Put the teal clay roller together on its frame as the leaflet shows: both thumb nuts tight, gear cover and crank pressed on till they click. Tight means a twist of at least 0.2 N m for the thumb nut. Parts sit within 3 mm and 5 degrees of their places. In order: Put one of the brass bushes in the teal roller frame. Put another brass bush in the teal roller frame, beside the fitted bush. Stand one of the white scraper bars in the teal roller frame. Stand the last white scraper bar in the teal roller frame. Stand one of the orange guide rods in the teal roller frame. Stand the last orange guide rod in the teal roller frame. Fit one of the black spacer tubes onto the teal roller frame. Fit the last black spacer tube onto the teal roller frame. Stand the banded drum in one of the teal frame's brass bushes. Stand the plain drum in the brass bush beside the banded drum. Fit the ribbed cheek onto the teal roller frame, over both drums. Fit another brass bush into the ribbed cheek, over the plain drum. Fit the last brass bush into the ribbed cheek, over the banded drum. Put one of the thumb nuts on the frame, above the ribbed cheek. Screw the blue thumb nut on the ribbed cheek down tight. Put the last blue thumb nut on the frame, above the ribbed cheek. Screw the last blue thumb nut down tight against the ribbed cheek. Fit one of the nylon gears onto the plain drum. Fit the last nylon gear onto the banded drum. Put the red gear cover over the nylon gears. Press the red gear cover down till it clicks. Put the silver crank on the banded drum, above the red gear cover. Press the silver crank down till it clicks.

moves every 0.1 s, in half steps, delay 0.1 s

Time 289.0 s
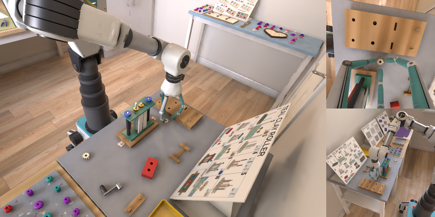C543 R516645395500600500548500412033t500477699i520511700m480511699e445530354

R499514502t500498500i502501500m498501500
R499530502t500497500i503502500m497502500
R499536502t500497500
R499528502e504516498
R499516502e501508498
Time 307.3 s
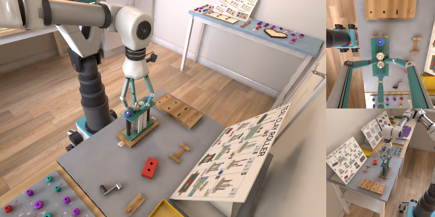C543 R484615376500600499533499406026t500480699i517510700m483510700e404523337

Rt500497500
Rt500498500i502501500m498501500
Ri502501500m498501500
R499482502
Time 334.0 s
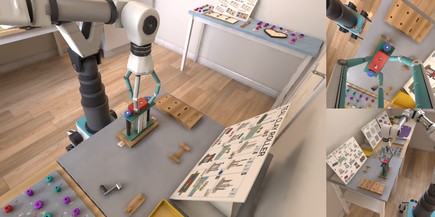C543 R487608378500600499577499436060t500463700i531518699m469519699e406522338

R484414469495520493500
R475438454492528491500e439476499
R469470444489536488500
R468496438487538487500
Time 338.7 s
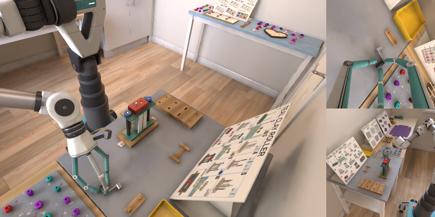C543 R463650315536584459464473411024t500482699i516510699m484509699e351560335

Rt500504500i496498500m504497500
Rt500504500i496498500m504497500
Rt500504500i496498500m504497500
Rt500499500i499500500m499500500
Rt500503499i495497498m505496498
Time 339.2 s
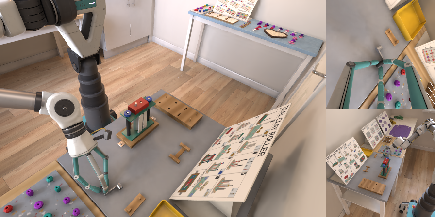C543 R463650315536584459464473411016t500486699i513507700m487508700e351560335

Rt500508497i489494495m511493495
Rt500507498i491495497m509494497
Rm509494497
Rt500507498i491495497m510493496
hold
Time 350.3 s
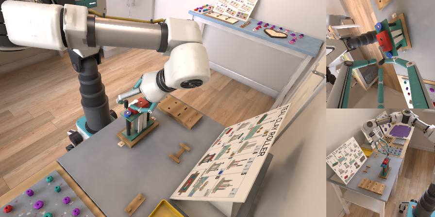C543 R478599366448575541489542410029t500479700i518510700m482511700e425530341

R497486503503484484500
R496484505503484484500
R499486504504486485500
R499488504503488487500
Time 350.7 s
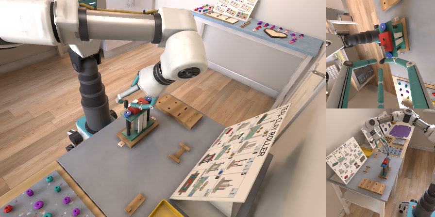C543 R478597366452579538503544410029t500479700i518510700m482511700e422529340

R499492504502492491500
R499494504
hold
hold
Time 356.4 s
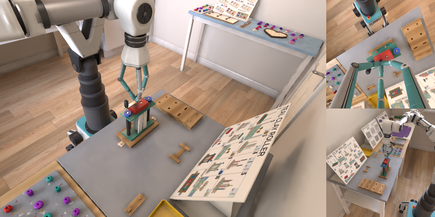C543 R483604376500600500599500483000t500496699i505504700m495504700e403533333

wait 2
Rt500502499i496498498m504498498
Rt500495499i502502499m497501499
Rt500487500i509506500m490505500
Rt500485501i511507501m488507501
Rt500490501i509505501m491505501
Rt500497500
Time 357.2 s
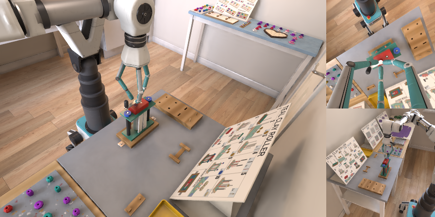C543 R483604376500600500599500483023t500481699i515510700m485510700e403533333

R501498506i501500500
Rt500501500m500499500
hold
Ri499499499
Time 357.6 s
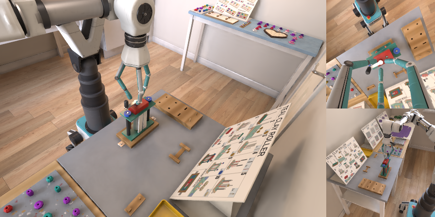C543 R484604376500600500599500483027t500481699i517511700m483510700e403533333

R497504503t500501500i499498499m501499499
R497512503
R500520503m501499500
R500524503
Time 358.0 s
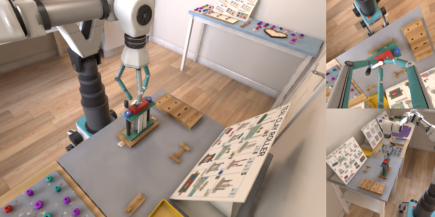C543 R483606376500600500599500483024t500482699i516509699m484509699e403534333

R500520503
hold
hold
hold
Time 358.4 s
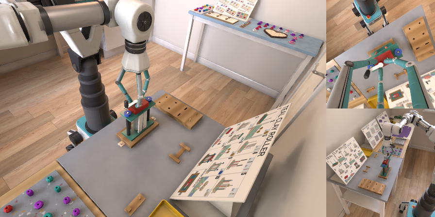C543 R483609376500600500599500483024t500482699i516509699m484509700e403536333

Rt500502500i498499500m503498500
Rt500504500i496498500m505497500
Rt500504500
Rt500504500i496498500
Rm504498499
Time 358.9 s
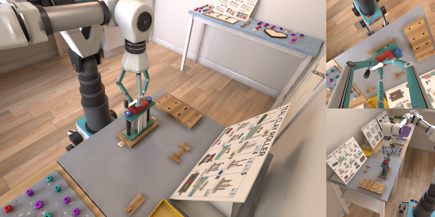C543 R483609376500600500599500483014t500487699i512507699m489507700e403536333

Rt500505498i493496497m509495496
hold
Rt500506498i493496497m509495497
hold
hold
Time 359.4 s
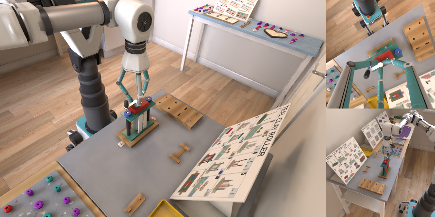C543 R483609376500600500599500483012t500487699i511506699m490506699e403536333

R500494503i493496498
R500492503
R500488503
R500488503
hold
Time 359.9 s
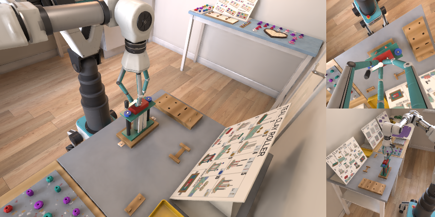C543 R483609376500600500599500483012t500487699i512506699m490506700e403536333

R499490504
hold
Rm507494497
hold
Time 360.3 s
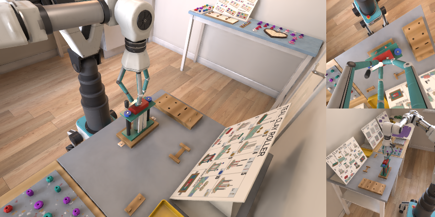C543 R483608376500600500599500483012t500487699i511506699m490506700e403535333

hold
Rt500503499i496498498m504497498
Rt500501500i501500500m501500500
Rt500499500m499501500
Rt500498500i502501500m499501500
Rt500498500i502501500m498501500
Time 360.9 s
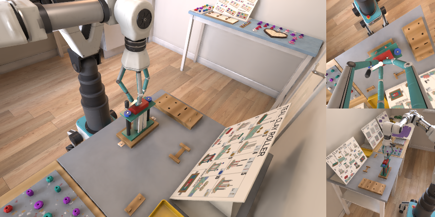C543 R483607376500600500599500483016t500485699i513507699m489508700e403535333

Rt500497500i502502500m498501500
Rt500492500i507504500m491504500
Rt500492500i507504500m491504499
hold
Rt500498500
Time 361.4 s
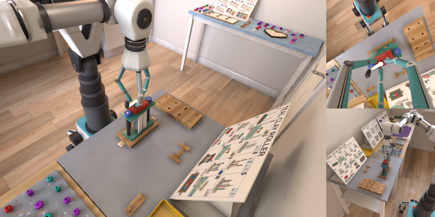C543 R483607376500600500599500483033t500477699i520512699m480511700e403535333

R500488503
R500468503
R500444503e493474505
R498428506e491460508
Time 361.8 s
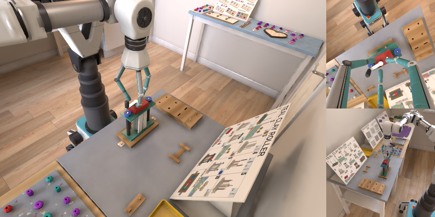C543 R483605376500600500599500483036t500476699i521512699m479512699e403533333

R496416512e490456510
R491410524
R487406536
R481404546
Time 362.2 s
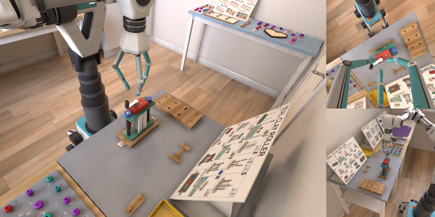C543 R482591378500600500599500483036t500476699i521512699m479512699e402525336

R479414548
R482430542
R489454530
R495474516
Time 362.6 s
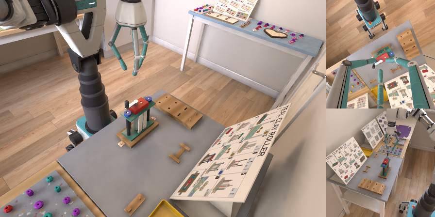C543 R479576386500600500599500483036t500476699i521512699m479512699e403518338

hold
R499496504
hold
hold
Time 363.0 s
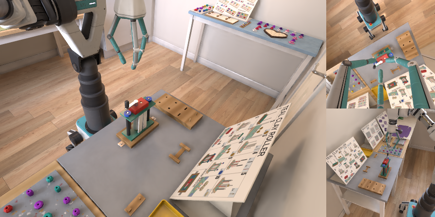C543 R479575387500600500599500483036t500476699i521512699m479512699e403518339

hold
hold
hold
hold
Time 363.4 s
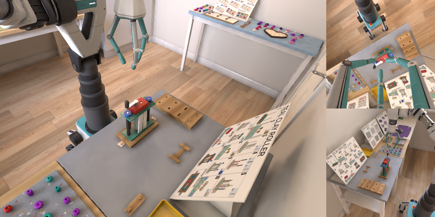C543 R479575387500600500599500483036t500476699i521512699m479512699e403518339

hold
hold
hold
hold
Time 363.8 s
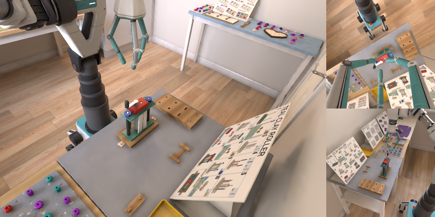C543 R479575387500600500599500483036t500476699i521512699m479512699e403518339

done
